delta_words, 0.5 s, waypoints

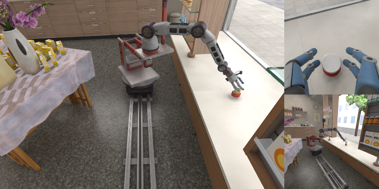R 831 906 1095, 68 65 -33, -43 -1 -90, 75, tips 18 -45 147, 18 46 147, -18 39 146, -18 -41 146. Base. Camera 1035, -3 66 75, 100 4 0

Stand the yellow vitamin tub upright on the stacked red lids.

R left 33 up 45 away 16 tipaway 0 open 8t500496500i500503500m500510500r500491500 B500500500
